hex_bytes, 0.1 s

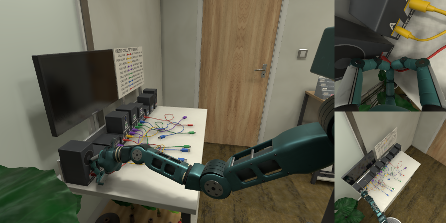R -287 505 621, -60 78 17, 75 63 -21, 5, tips 0 -9 134, 10 6 136, -10 6 136. Base. Camera 535, 0 35 94, 100 1 0

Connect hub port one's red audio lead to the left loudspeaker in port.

800800800800800800D668007E77F880E8087FB7F48077F9800800800
